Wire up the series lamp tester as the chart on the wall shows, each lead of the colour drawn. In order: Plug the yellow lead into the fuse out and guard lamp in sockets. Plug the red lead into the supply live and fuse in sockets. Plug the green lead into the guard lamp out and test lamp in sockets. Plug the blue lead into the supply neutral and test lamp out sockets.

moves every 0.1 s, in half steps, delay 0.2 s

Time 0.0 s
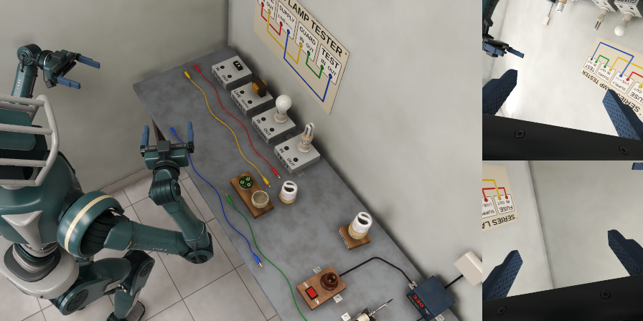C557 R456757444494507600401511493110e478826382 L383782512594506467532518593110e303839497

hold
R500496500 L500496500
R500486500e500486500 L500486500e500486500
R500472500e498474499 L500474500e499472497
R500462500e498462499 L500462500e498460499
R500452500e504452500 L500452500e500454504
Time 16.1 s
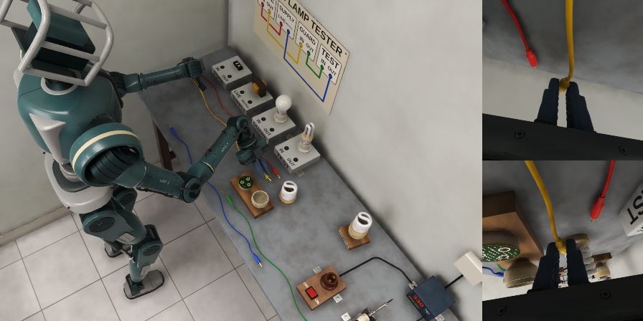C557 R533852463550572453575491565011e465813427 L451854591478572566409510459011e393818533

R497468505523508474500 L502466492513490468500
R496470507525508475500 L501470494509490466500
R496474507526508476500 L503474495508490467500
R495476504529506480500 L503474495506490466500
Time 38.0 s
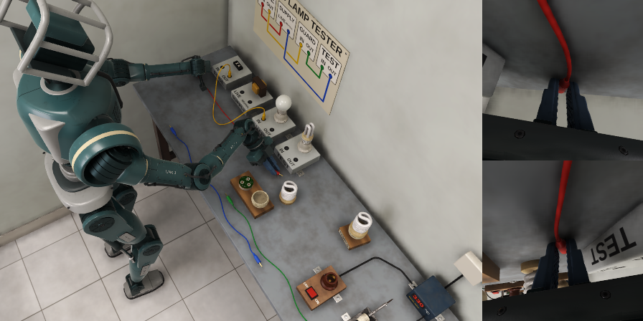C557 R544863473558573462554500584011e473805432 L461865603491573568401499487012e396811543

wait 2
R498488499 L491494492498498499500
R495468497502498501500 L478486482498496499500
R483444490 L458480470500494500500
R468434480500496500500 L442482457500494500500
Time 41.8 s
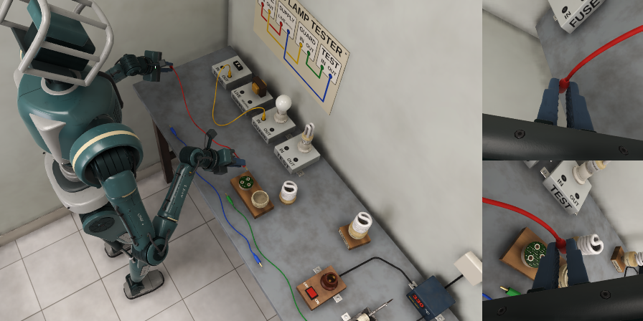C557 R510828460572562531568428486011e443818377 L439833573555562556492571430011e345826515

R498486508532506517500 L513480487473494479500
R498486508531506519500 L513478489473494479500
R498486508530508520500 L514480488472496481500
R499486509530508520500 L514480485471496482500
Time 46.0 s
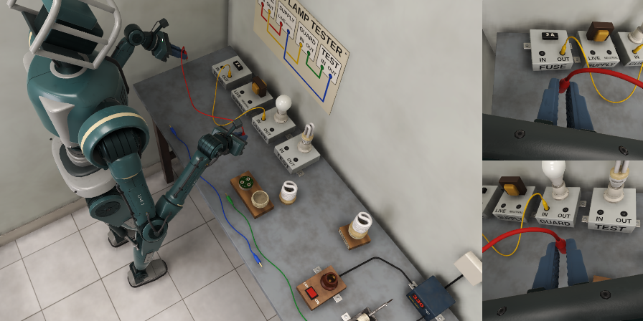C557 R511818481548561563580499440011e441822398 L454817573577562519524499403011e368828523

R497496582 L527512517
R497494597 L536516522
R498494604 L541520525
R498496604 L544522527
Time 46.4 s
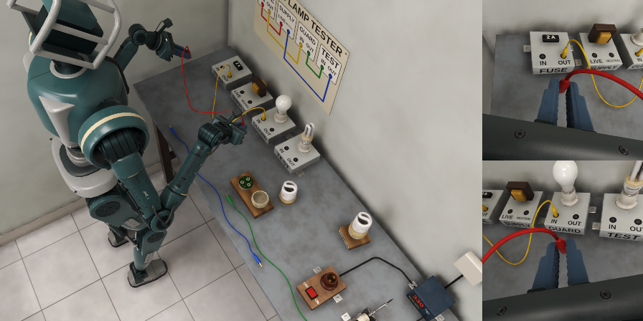C557 R510817493548561563580499440011e445824409 L458819576577562519524499403011e371828525

R498498604 L546524528502500501500
R500502603 L546526528501500503500
R502504604 L546528528500500504500
R503510603499500502500 L544532527500500504500e538490518
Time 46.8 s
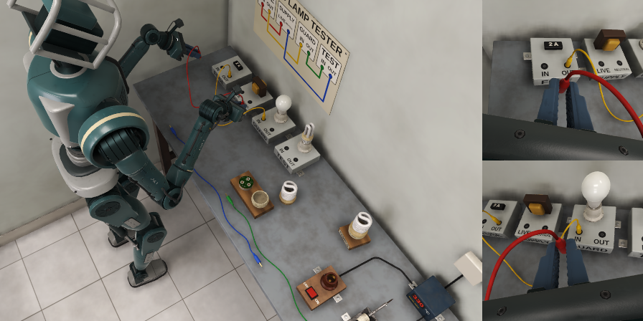C557 R510816516548562563580499440011e450824429 L468824582576562519524499403011e377827530

R504516601 L542534528500500504500
R505526599498500503500 L541536525499500506500
R505538596495500504500 L539538524500500507500
R505554587494500506500 L538538523500500507500
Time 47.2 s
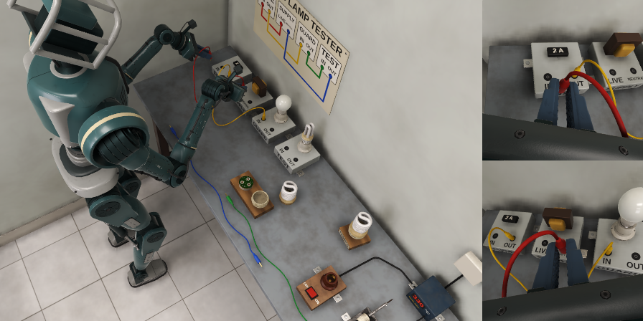C557 R511818539547562562580499440011e453820447 L478831588574564518525499403011e384825534

R505568573494500506500 L532538520
R504580551496500507500 L526536516
R500584531497500505500 L517530510
R499570513 L512520507
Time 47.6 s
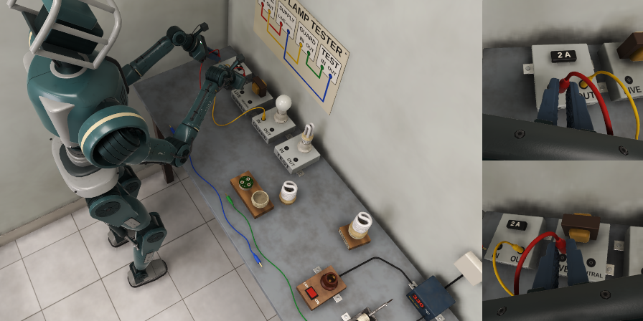C557 R512829558545567559580499440011e454813461 L486840593571568518524500403011e391822539

R499548502 L507516504
R498524499 L503508502499500502500
L500502500
hold
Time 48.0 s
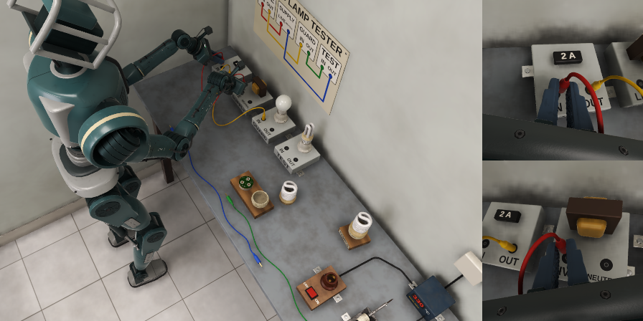C557 R512843563544568558580500440011e453811464 L489845595571568518525500403011e392821540

hold
R498508496 L498504503
R494516494 L496512507501500498500
R496518495 L496514507
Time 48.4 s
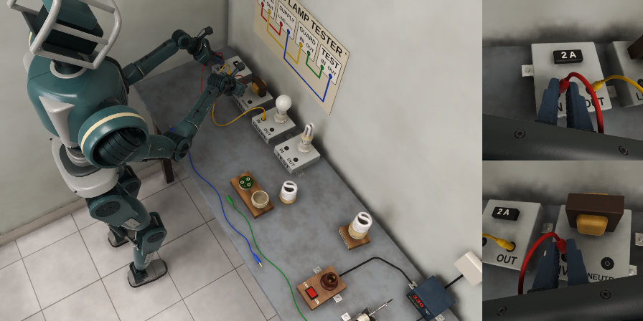C557 R511844563544568559580500440011e453811464 L489846595571568518525500403011e392821540

R498514499 L498514503
R500516500 L500516500
R500518500 L501518498501500503500
R499514497497500501500 L501512498
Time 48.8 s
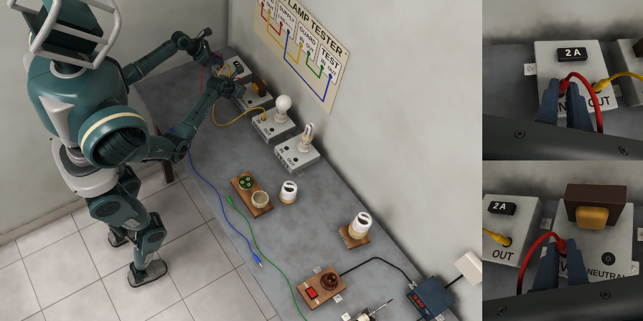C557 R511847562544568559580500440011e452812463 L488848597571568518525500403011e392821541

hold
hold
R500524496495500504500 L498518499498500503500
R499536495494500506500 L498530496497500505500
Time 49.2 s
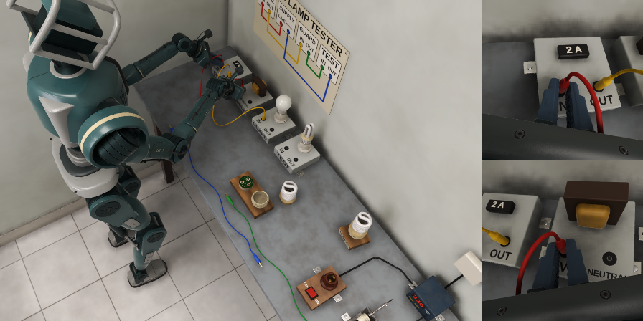C557 R511848562544568559580500440011e452812463 L488850596571568519525501403011e392821541

R498540492492502505500 L496536495496500507500
R497548489491502506500 L494542494495500509500
R496552488489500507500 L494546494
R497550486 L492544493494502510500
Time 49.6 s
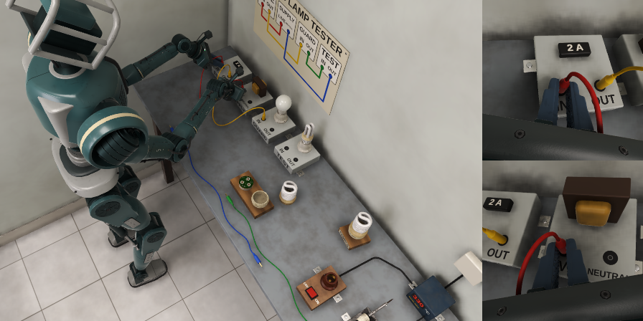C557 R511850562544568559580500440011e452812463 L488851597571568519525501403011e392821541

R497548486488502509500 L492542493
R496546488489502510500 L492540493
R498532492493500508500 L496528495497500510500
R499518495495500504500 L498514496497500505500
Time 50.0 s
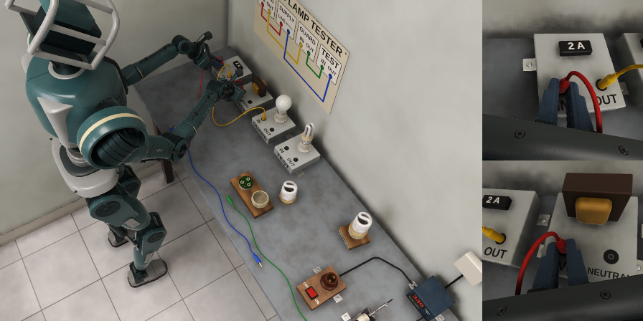C557 R511851562544568559580499440011e452812464 L488852597571568519525500403011e392821541

R501506498499500502500 L501504498499500502500
R502498501500500500500 L503496499500500500500e504500493
R502496501 L503494499501500498500e504498493
hold
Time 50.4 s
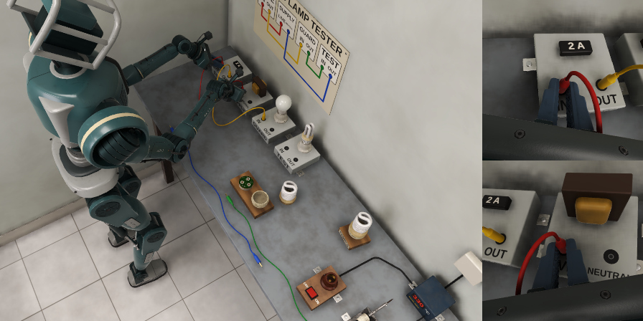C557 R511851562544568559580500440011e452812463 L488852597571568519526500403011e391822541

hold
hold
L500500500500500500500
hold
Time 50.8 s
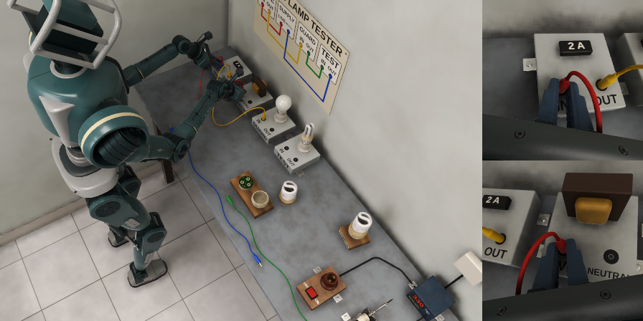C557 R511851562544568558580500440011e452812463 L488852597571568519526500403011e392822540

R502494501503500499500
hold
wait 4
R502494501501500498521 L500500500500500500521
hold
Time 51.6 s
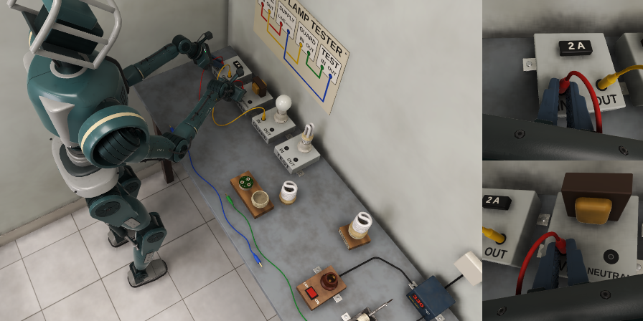C557 R511851562543569559580500440011e452812463 L488852597571568519526500403011e392822540

R497504498
hold
hold
R496494491 L495494497
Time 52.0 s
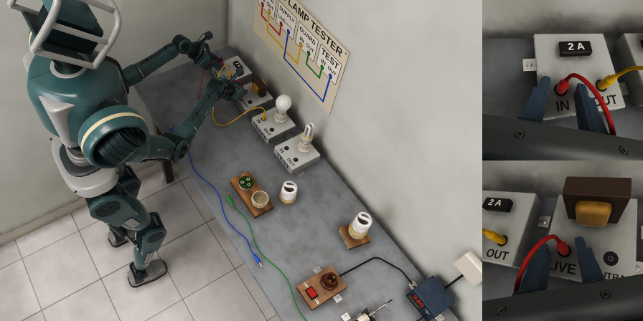C557 R511850562544568559580500440032e452812463 L489852597571568519526500403032e392821540

R492484479 L489484495501500498500
R491476462496500495500 L479474488503500499500
R491470441490500489500 L470466480506500501500
R497470432484498483500 L469466474513502506500
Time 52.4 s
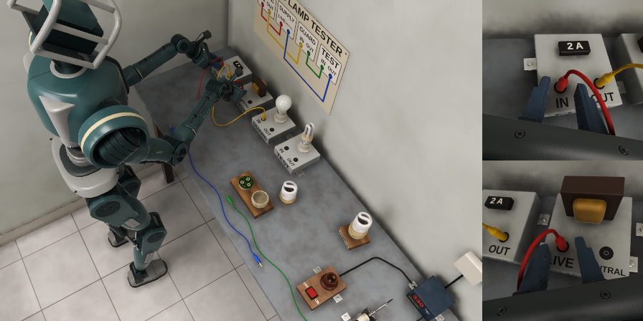C557 R510848559544568559580500440032e451814461 L487850596571568519526501403032e391822539

R503474434477498479500 L473472474521502508500
R506480436471498478500 L480478476526502511500
R507482439470498477500 L482480475527502514500
R508484437469496479500 L482480475524502515500
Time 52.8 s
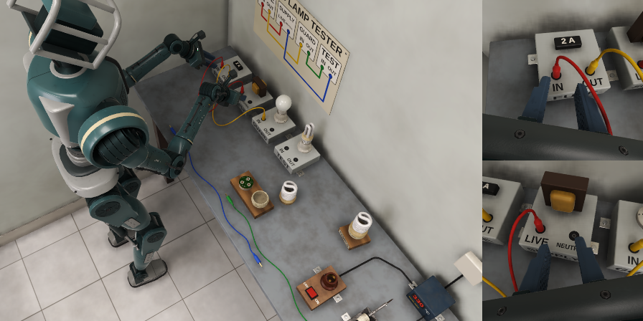C557 R509842545553569550580481443032e450819451 L480843590568568527524514404032e385825535

R509484435467496482500 L482480475524504515500
R510484434465498484500 L483482473525504517500
R510482434464498485500 L485484475524502519500
R510484429462496489500 L484484472521502520500
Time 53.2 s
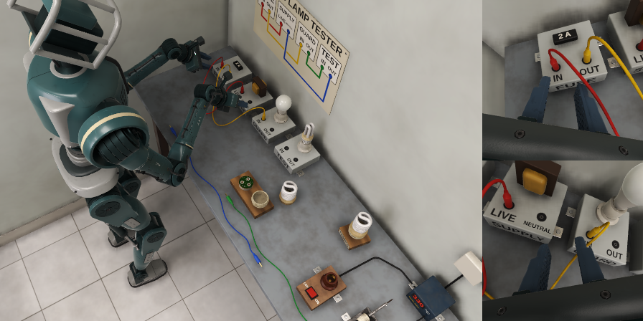C557 R511838531562570535576456452032e452821445 L477839585561570538519534408032e382826531

R512484426463496492500 L484484469521504520500
R513482421464496494500 L485482467520504521500
R513482417464496494500 L484480465519504523500
R516482409462496498500 L484480460519504523500
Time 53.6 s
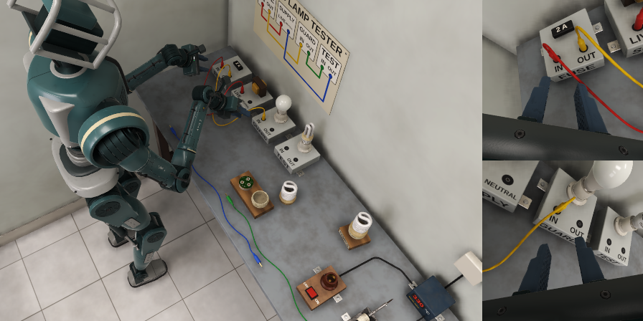C557 R513834515567572517573439469032e456820439 L473836578551571548510551415032e381826528

R515480402462496500500 L485480456516504524500
R517478395466496503500 L484480450515504525500e515496498
R519482392467496504500 L484476446515504525500e517496506
R520482395471496506500 L483478443512504523500e519494507
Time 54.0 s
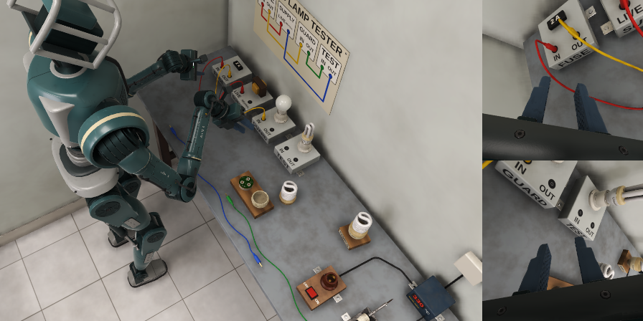C557 R516831497568573501573432488032e461819429 L470832570541572555498561421032e383826526

R519482399478498505500 L484478441508504521500e522494506
R516484416484498504500 L486482449507502516500e518494504
R510490441489500503500 L491486464504500509500e516496505
R505494468495500501500 L495494481501500505500e509496505
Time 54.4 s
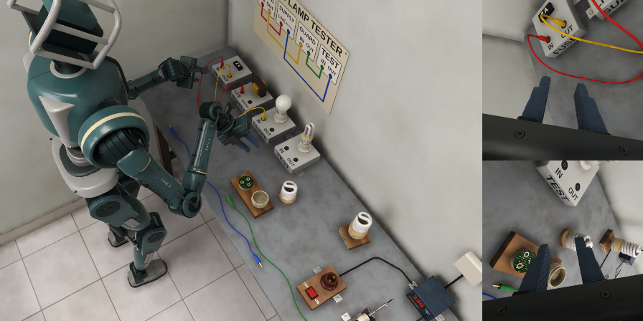C557 R520826472566574487575434506032e466816415 L466826556529574561483567428032e387825527

R503498488
hold
hold
L500500500
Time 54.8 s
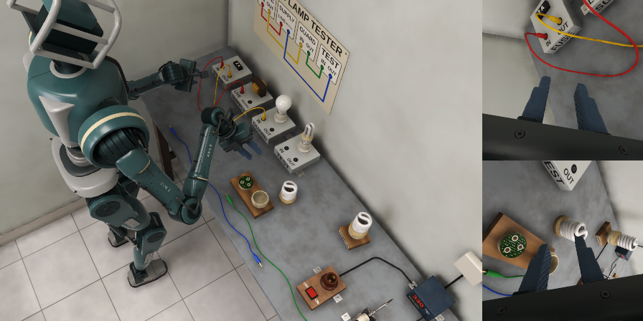C557 R522825466565574484576435508032e467814408 L465825553527574562480567429032e389824528

B500499500
B499497500
B498494500
B497490500
B496487500
B495484500
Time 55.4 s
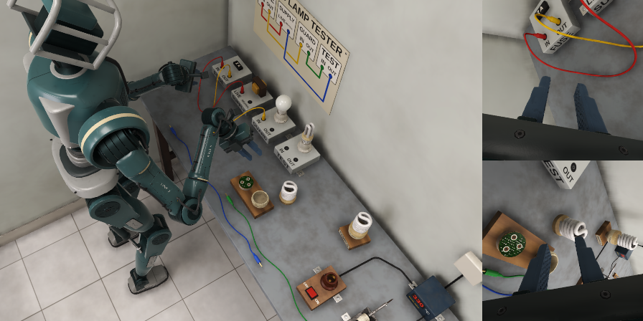C557 R522825465565574484576435508032e467814407 L466825552527574562480567429032e389824527

B495482500
B494479500
B493476499
B492474499
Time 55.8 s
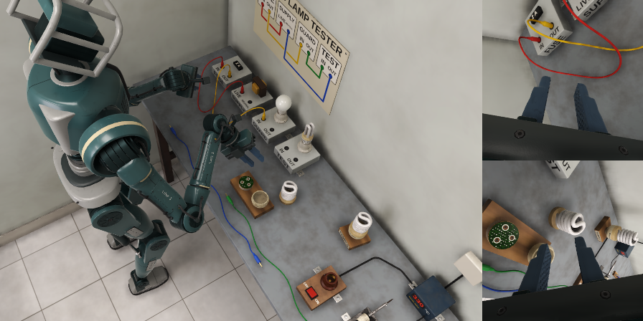C557 R523825459565574484576435508032e469814400 L467825546527574562480567429032e391824520

B492472500
B491470500
B491467500
B490466500
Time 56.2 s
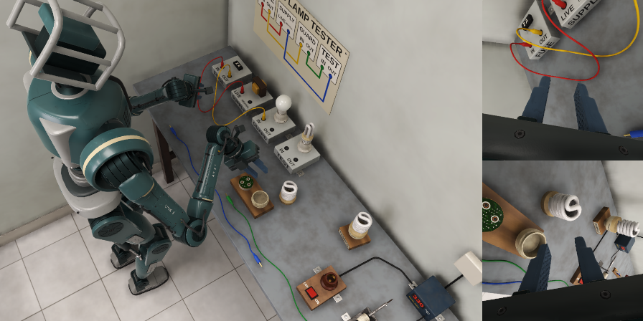C557 R527825446565574484576435508032e472814389 L471825533527574562480567429032e394824509

B489464500
B489463499
B489462499
B489462500
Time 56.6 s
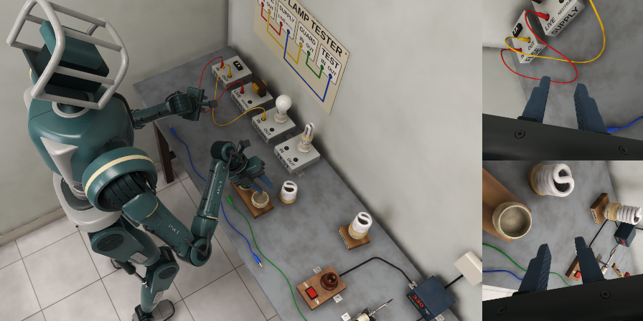C557 R531825431565574484576435508032e476814374 L475825518527574562480567429032e398824494

B489461500
B489461500
B488461499
B488462499
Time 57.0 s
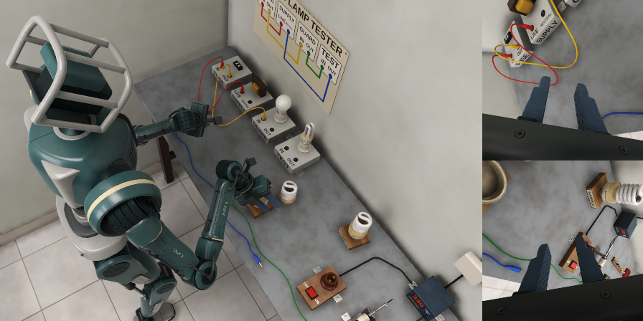C557 R535825414565574484576435508032e480814357 L479825501527574562480567429032e403824477

B489462500
B489462500
B489463500
B490465499
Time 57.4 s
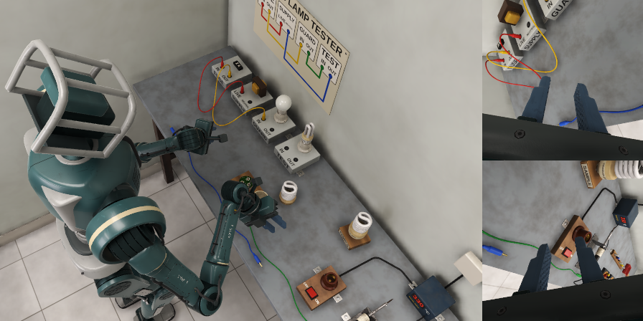C557 R540825397565574484576435508032e484814339 L484825484527574562480567429032e407824460

B490467499
B491469500
B491470500
B492472500
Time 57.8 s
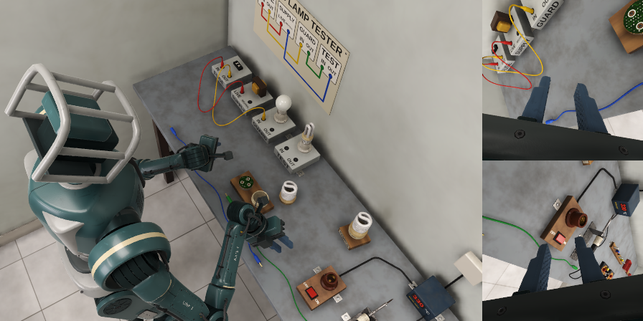C557 R544825381565574484576435508032e488814323 L488825468527574562480567429032e412824444

B493475500
B494477500
B494480500
B494483500
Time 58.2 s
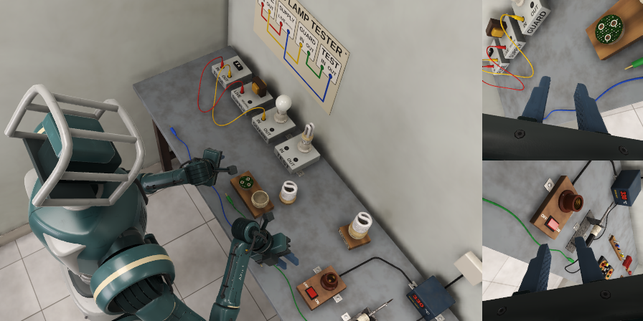C557 R547825368565574484576435508032e492814311 L491825456527574562480567429032e415824432

B495485499
B497488499
B498492500
B499495500
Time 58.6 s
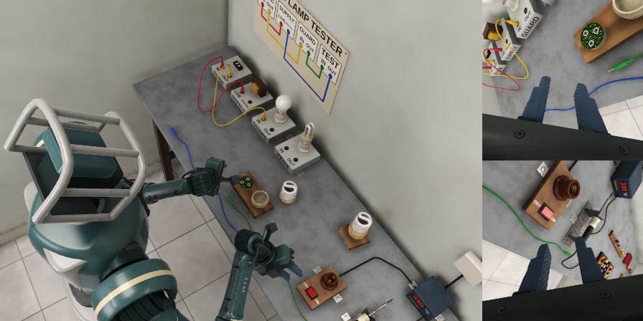C557 R549825360565574484576435508032e494814303 L493825448527574562480567429032e417824423

hold
hold
hold
hold
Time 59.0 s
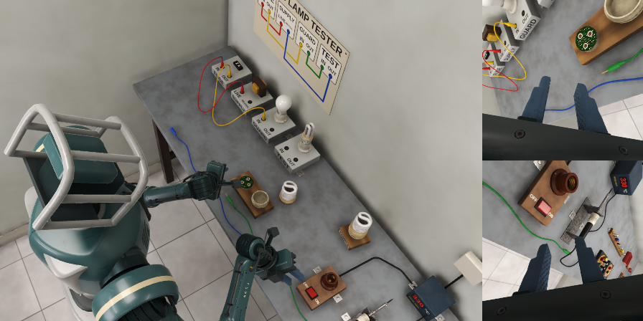C557 R550825358565574484576435508032e494814300 L494825445527574562480567429032e418824421

hold
L503506499502502504512
L505512499504506509500e501500491
L507518497507512516500e504500493
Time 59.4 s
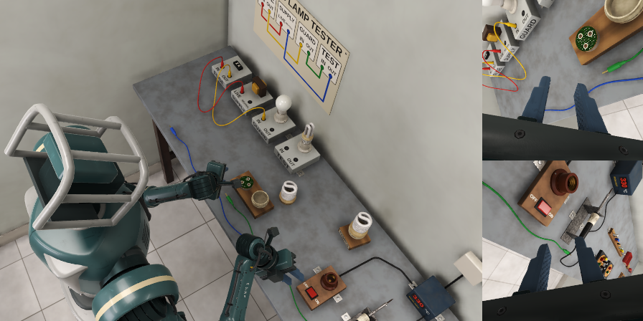C557 R550825358565574484576435508032e494814301 L494825445527574562480567429032e418824421

L508524495508516521500e505498503
L508524498511518525500e506498501
L508524498510520527500e508498498
L508522495510520527500e508498495
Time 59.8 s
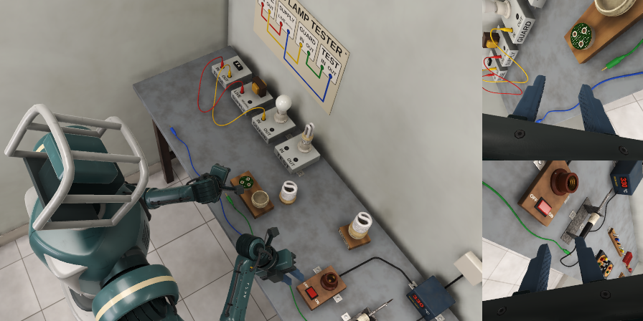C557 R550825358565574484576435508032e494814301 L496829445524574563467567434044e419824421

L507522497510520527500e507496500
L505522499509520528500e509496505
L503520499509520528500e509498501
L503520499509520528500e509498501
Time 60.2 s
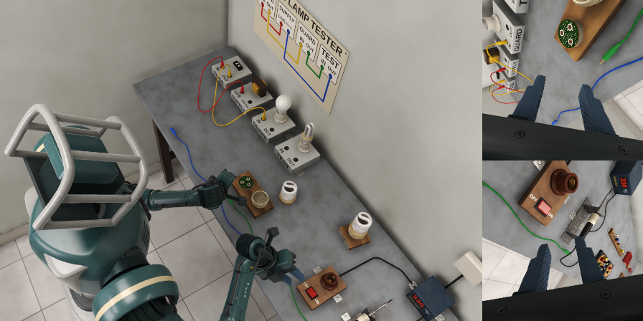C557 R550825358565574484576435508032e494814301 L497833444520574565447563444044e420823420

L504522498506520529500e510496503
L503522499506520529500e510496499
L501522498506520529500e508496498
L501522498504518528500
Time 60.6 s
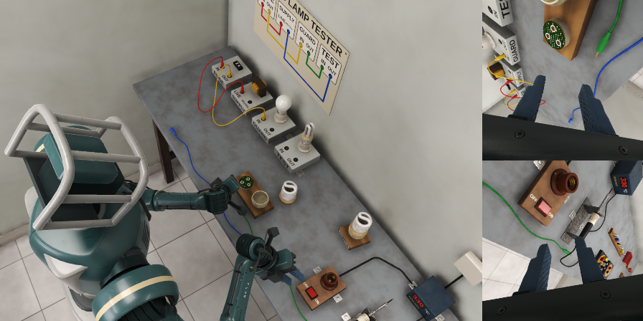C557 R550825358565574484576435508032e494814301 L498838444513573567424551459044e422823421

L503522499504518528500e510496499
L503524499504520528500e508498498
L502526497503520530500
L501528498501520529500
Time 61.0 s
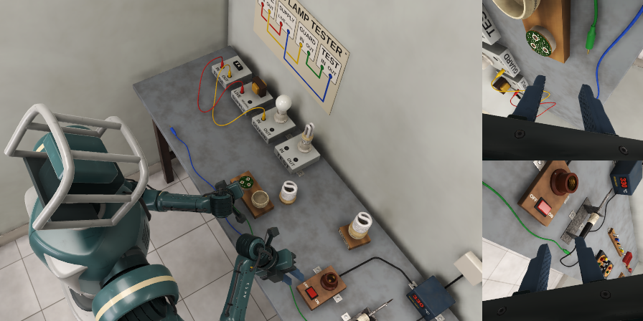C557 R550825358565574484576435508032e494814301 L498843444507573568410533473044e424822421

L503530499501520529500
L500534500501518529500
L501536498502516524500
L503536499501512514500
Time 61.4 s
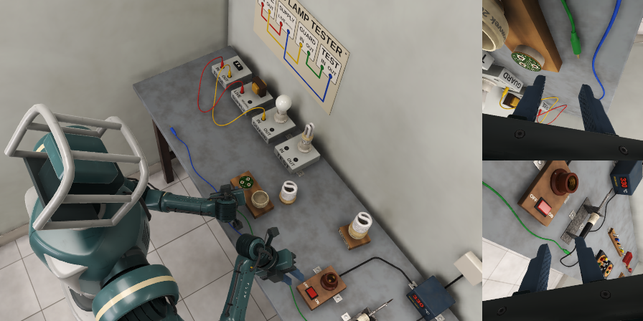C557 R550825358565574484576435508032e494814301 L498850443501573568401512488044e426821422

L500534500499506506500
L500520500
hold
hold
